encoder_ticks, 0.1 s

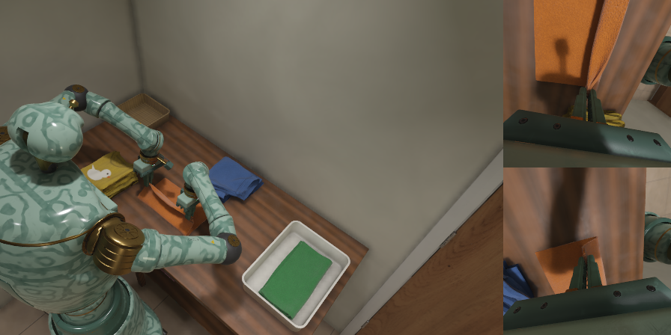R joints 63 33 -71 105 116 -125 21, 403 -137 80, -19 -1 -98, -98 0 19, 4. L joints 90 26 -105 101 118 -90 12, 406 89 81, -19 0 -98, -98 -1 19, 5. Torso joints 319. Base. Camera -138 -698 1249, 57 34 -75, 61 -78 10
2767,2424,1238,3245,3368,626,2292,4,3076,2339,850,3193,3387,1020,2179,5,319,0,0,2048

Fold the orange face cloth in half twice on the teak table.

2766,2396,1245,3165,3364,625,2240,0,3057,2316,858,3111,3411,1008,2123,0,319,0,0,2048
